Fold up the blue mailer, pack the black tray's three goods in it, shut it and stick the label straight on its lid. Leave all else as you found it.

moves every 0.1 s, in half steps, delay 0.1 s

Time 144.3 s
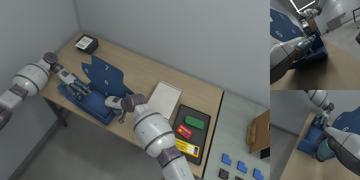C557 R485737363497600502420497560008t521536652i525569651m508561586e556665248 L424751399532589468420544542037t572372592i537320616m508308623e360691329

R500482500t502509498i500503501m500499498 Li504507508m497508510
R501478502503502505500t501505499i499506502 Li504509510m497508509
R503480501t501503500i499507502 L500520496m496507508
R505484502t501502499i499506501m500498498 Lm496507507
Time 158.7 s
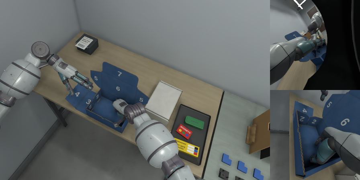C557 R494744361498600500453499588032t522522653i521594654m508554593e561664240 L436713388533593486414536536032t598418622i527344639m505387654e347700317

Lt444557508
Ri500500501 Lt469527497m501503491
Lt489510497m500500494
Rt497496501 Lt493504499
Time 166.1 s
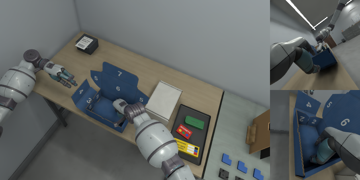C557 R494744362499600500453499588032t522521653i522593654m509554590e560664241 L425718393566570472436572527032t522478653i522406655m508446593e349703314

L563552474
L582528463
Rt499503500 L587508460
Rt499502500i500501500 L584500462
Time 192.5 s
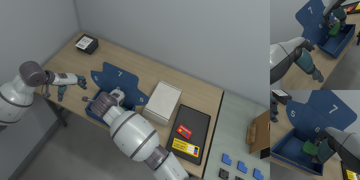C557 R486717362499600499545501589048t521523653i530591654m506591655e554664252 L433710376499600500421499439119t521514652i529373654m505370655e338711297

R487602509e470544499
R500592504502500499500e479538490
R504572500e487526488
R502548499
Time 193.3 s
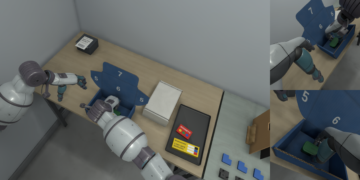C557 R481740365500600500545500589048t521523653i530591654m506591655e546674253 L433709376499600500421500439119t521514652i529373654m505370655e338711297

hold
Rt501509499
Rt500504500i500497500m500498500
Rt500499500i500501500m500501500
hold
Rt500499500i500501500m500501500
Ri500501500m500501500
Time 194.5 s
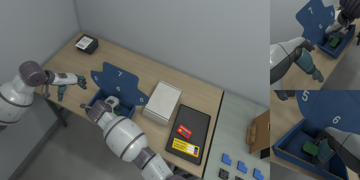C557 R481740365500600500545500589061t521517653i530598654m505599655e546674253 L433709376499600500421500439119t521514652i529373654m505370655e338711297

Rm500503499
hold
Rm501501499
Rm501501500
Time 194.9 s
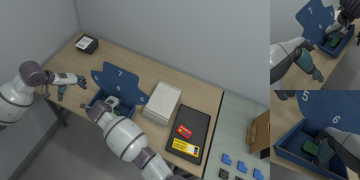C557 R481740365500600500545500589069t521513653i530602654m505603654e546674253 L433709376499600500421500439119t521514652i529373654m505370655e338711297

hold
hold
R499480498
R497450495m500499500
R496418493e517468507
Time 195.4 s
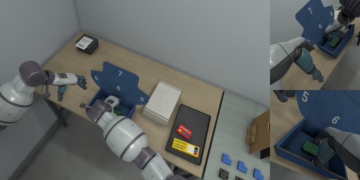C557 R481738365500600500545500589070t521513653i530602654m506604654e546674253 L433710376499600500421500439119t521514652i529373654m505370655e338711297

R496402488e521460510
R512402480500502500500e530458501
R534416469e538462483
R561446458498504501500e550468457
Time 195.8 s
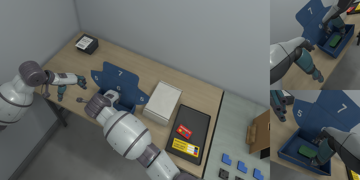C557 R482719362500600501546499589070t521513653i530602654m506603654e551667254 L432710376500600500421500439119t521514652i529373654m505370655e338711297

R582474449498504501500e554474434
R591498440498506501500e555482418
R593502439498506501500e552482413
R593502439500506500500e549478412
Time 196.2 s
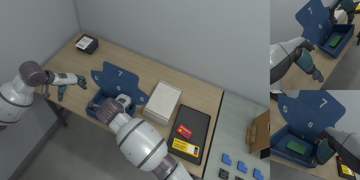C557 R498714352500600500549500587070t521513653i530602654m506603654e561662242 L433709376500600500421500439119t521514652i529373654m505370655e338711297

R593502441e546474409
R593502441498504501500e541472409
R594500443498506501500e538468411
R596502447500506500500e532468414
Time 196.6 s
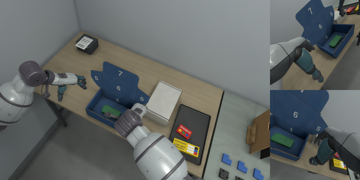C557 R517714340500600500552500586070t521513653i530602654m506603654e571657223 L433709376500600500421500439119t521514652i529373654m505370655e338711297

R598506455500506500500i500501500e527468421
R604504470500506500500e522468433
R608504483500506500500e517470444
R609506494500506500500e513474455
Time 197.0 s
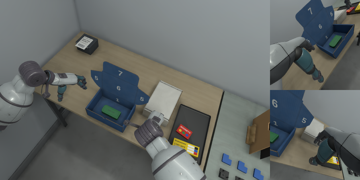C557 R538715332500600500555500584070t521513653i530603654m506603654e577651207 L433709376500600500421500439119t521514652i529373654m505370655e338711297

R609506498500506500500e510478466
R608508501500506500500e508480471
R610508500500506500500e508482476
R610506500e505484479
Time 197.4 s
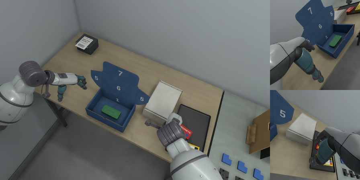C557 R560717331500600500558501581070t521513653i530603654m506603654e579646200 L433709376499600500421500439119t521514652i529373654m505370655e338711297

R610506500500506500500e505486484
R611504502502506499500e503488489
R608506501502506499500e504490494
R579506500
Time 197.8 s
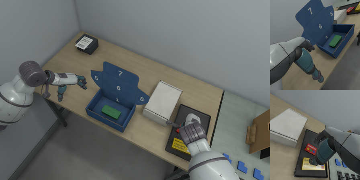C557 R582718331499600499561501579070t521513653i530603654m506603654e580643197 L433709376499600500421500439119t521514652i529373654m505370655e338711297

R538500499
hold
hold
R498500501
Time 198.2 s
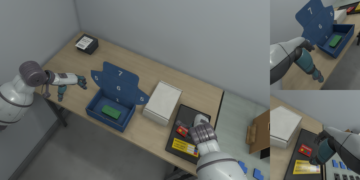C557 R590719331499600500562500579070t521513653i530603654m506603654e580642196 L433709376499600500421500439119t521514652i529373654m505370655e338711297

hold
hold
hold
hold
hold
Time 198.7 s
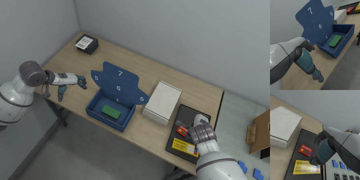C557 R590719331500600500562500579070t521513653i530603654m506603654e580642196 L433709376499600500421500439119t521514652i529373654m505370655e338711297

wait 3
R501534520
R502568539500498500500
R499592543
R502584535499498498500
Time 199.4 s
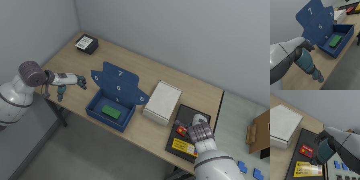C557 R590725335499600500562501579070t521513653i530603654m506603654e579646200 L433709375499600500421500439119t521514652i529373654m505370655e338711297

R502574517501498497500e487530527
R500564504
R500540500
hold
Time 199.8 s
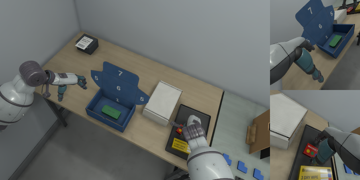C557 R590740339500600499561501580070t521513653i530603654m506603654e576652206 L433709376499600500421499439119t521514652i529373654m505370655e338711297

hold
hold
hold
hold
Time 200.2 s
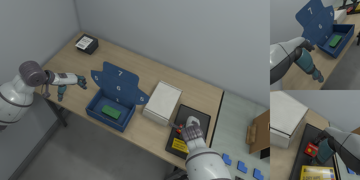C557 R590743339500600500561500580070t521513653i530603654m506603654e575654207 L433709376499600500421500439119t521514652i529373654m505370655e338711297

hold
R501500497
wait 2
R500498500
hold
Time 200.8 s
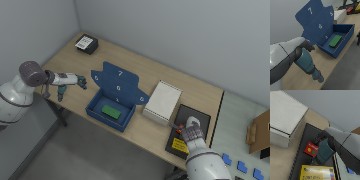C557 R590742339500600500561500580070t521513653i530603654m506603654e576653206 L433709376499600500421500439119t521514652i529373654m505370655e338711297

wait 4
Rt501503500i500497500m499497500
Rt501505500i500495500m499495500
Rm500495500
Rt500504500i500495500m500495500
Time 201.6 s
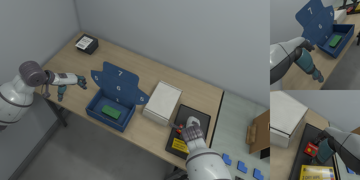C557 R590742339500600500561500580065t521515653i530600654m506601654e576653206 L433709376499600500421500439119t521514652i529373654m505370655e338711297

Rt500504500i500495500m500495500
Rt500504500i500495500m500495500
Rt500504500i500495500m500495500
Rt500504500i500495500m500495500
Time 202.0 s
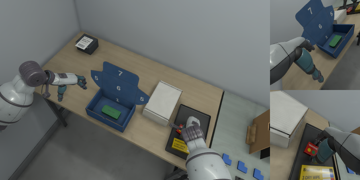C557 R590742339500600500561500580054t522520653i530594654m506594654e576653206 L433709376499600500421500439119t521514652i529373654m505370655e338711297

Rt500499500i499500500m500501500
Rt500504500i500499500m500500499
Rt500509499i500497500m500499500
Rt500512498i500494499m500497499
Rt500510499
Rt501511498i500491498m500494499
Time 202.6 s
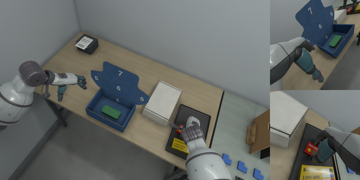C557 R590742339500600500561500580050t521522653i530593655m506593654e576653206 L433709376499600500421500439119t521514652i529373654m505370655e338711297

Rt501510499i500492499
hold
Rm500496499
hold
R500488500
R500462500
R500432500
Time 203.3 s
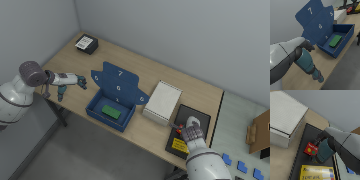C557 R590742339500600500561500580049t521522653i530591655m505591654e576653206 L433710376499600500421500439119t521514652i529373654m505370655e338711297

R497408499
R484404499e514458488
R459412499498496501500
R428438496498494501500
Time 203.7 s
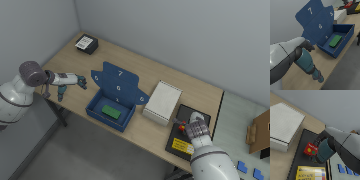C557 R589726339501600500561499579049t521522653i530591655m505591654e578647203 L433709376499600500421500439119t521514652i529373654m505370655e338711297

R409472493498494501500
R397492492500492500500
R392500495500492500500e496510506
R391502493498492501500e497510513
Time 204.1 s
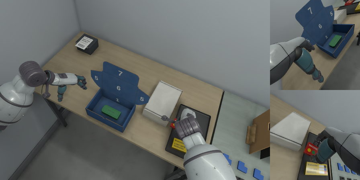C557 R572717338501600500557500582049t521522653i530591655m505591654e579645202 L433710376499600500421500439119t521514652i529373654m505370655e338711296

R392502495498492501500e495512516
R392502495498492501500e492518520
R393498501500492500500e489520528
R394502507498492501500e487526540
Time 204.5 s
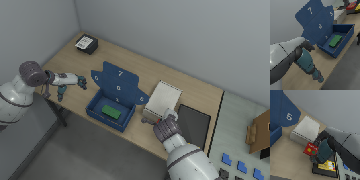C557 R550717336501600500553499585049t521522653i530591655m505591654e578648205 L433709376499600500421500439119t521514652i529373654m505370655e338711297

R396502521e481528555
R400498537500496500500e476530568
R403498547e470530578
R404504549498496501500e466532583
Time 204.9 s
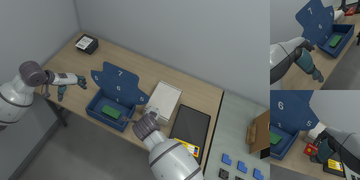C557 R529717340501600500549499587049t521522653i530591655m505591654e574653215 L433709376499600500421500439119t521514652i529373654m505370655e338711297

R405500551e462530584
R405498551500496500500e459528583
R404500549e455526584
R405498551e452522583
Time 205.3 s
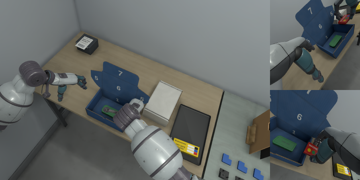C557 R510717350500600499547500588049t521522653i530591655m505591654e566660232 L433710376499600500421499439119t521514652i529373654m505370655e338711297

R405498551500498500500e448520583
R406508550500496500500e445522577
R414520548e443526569
R432542539e448528549
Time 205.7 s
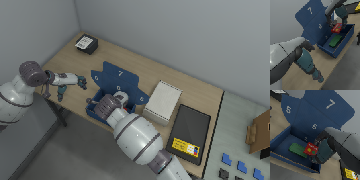C557 R491718360500600499546501589049t521522653i530591655m505591654e556664249 L433710376499600500421499439119t521514652i529373654m505370655e338711297

R464572523e463534519
R491580509e479534497
R503568501e490528489
R502544499
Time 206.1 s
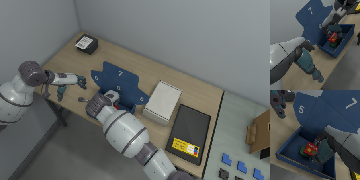C557 R481729366500600499545501589049t522522653i530591655m505591654e548670255 L432709376499600500421500439119t521514652i529373654m505370655e338711297

hold
R500504500
hold
hold
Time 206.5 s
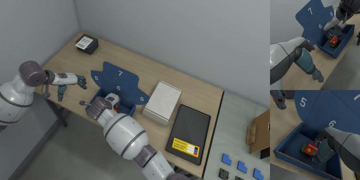C557 R482735366500600500545500589049t521522653i530591655m505591654e547672254 L433709376499600500421500439119t521514652i529373654m505370655e338711297

hold
Rt501509499i500495499m500497500
Rt500504500i500498500m500499500
Rt500499500i500501500m500501500
hold
Rt500499500i500501500m500501500
Rt500499500i500501500m500501500
Rt500497500i500503500m500503500
Rt500494500i500508500m500507500
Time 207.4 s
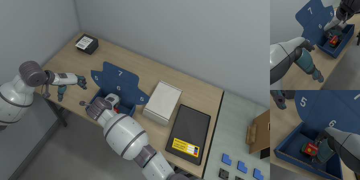C557 R482735366500600500545500589054t521519653i530594655m505594654e547673254 L433709376499600500421500439119t521514652i529373654m505370655e338711297

Rt500494500m500507500
Rt500497500i500505500
hold
Rt500501500
hold
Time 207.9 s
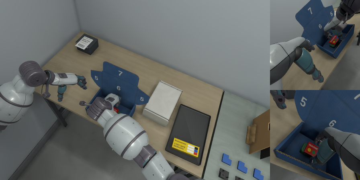C557 R482735366500600500545500589066t521515653i530601655m505601654e547673254 L433709376499600500421500439119t521514652i529373654m505370655e338711297

hold
R500498500
R498474496
R496444493
R499414489e519466506
R503404485e525458505
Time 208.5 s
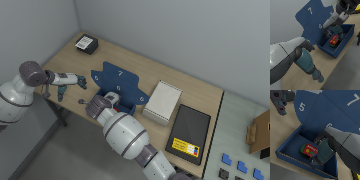C557 R481728365500600500545500589066t521515653i530601655m505601654e548671254 L433709376499600500421500439119t521514652i529373654m505370655e338711297

R533422472500498500500e539460480
R562456455e554468448
R585486443498498501500
R593494441498498501500
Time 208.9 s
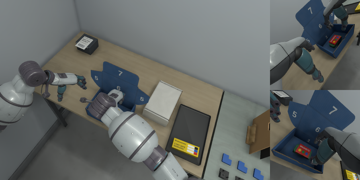C557 R489715358500600500544499590066t521515653i530601655m505601654e555664250 L432710376500600500421500439119t521514652i529373654m505370655e338711296

R595500440498498501500e558474407
R593502441498498501500e555470405
R592502442500496500500e550468405
R593502441e543468404
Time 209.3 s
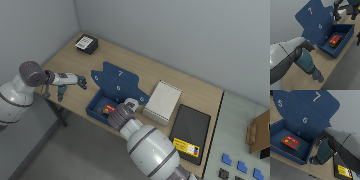C557 R508714347500600500543500590066t521515653i530601655m505601654e567659232 L433709376500600500421500439119t521514652i529373654m505370655e338711297

R593502441498498501500e539466404
R594500443498498501500e533462407
R594504446e530460409
R595506449500498500500e524462411
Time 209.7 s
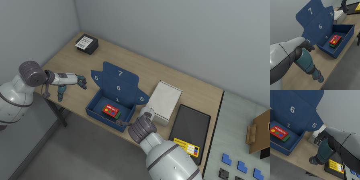C557 R527715335500600500541500591066t521515653i530601655m505601654e575652213 L433709376500600500421500439119t521514652i529373654m505370655e338711297

R600504454e521460418
R602506457500498500500
R603508459
R603504461501498502500
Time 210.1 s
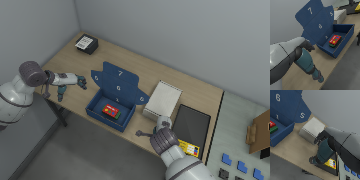C557 R547716326501600500539500592066t521515653i530601655m505601654e579644196 L433710376500600500421500439119t521514652i529373654m505370655e338711296

R601504460
R601506460500498500500
R600508458500498500500e503464449
R603506459500498500500e503464453
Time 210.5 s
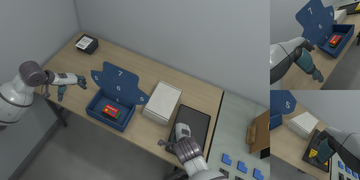C557 R568717317500600500538500592066t521515653i530601655m505601654e581638183 L433709376500600500421500439119t521514652i529373654m505370655e338711297

R603504459500498500500e501468457
R597508462500498500500e500476464
R566502475
R528502488
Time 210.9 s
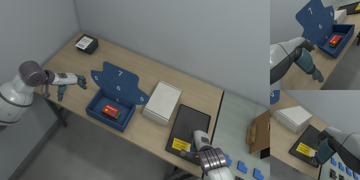C557 R588718309500600500537500593066t521515653i530601655m505601654e581631175 L433709376500600500421500439119t521514652i529373654m505370655e338711297

hold
hold
hold
R500502500
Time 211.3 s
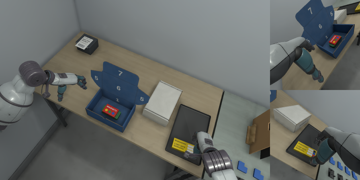C557 R589718309500600500537500593066t521515653i530601655m505601654e581631173 L433709376499600500421500439119t521514652i529373654m505370655e338711297

hold
R500502500
R500502500
hold
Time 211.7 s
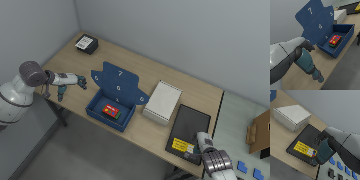C557 R589719309500600500537500593066t521515653i530601655m505601654e581631173 L433709376499600500421500439119t521514652i529373654m505370655e338711297

hold
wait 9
R497534521500498500500
R495568538500496500500i500499500
R492590542500494500500
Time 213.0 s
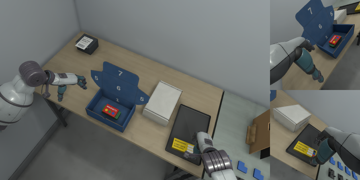C557 R590720310501600500536500593066t521515653i530601655m505601654e581632175 L433709375500600500421500439119t521514652i529373654m505370655e338711297

R497582533500496500500
R497574517
R497566504
R499542498
